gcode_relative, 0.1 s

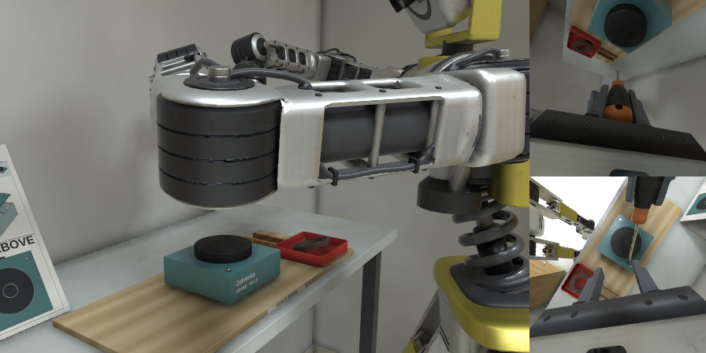R 374 -154 241, -1 41 -91, 95 30 12, 51. L 402 -33 247, 0 -77 -64, 100 -2 2, 33. Base. Camera 220 721 368, 13 -97 -19, -99 -13 0

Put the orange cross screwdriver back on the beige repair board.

T1 G91 G1 X7.5 Y15.4 Z12.1 A2.7 B2.2 C-4.3 S49.2
T2 G91 G1 X-0.2 Y0.5 Z-0.1 A-0.1 B0.3 C0.1 S23.0
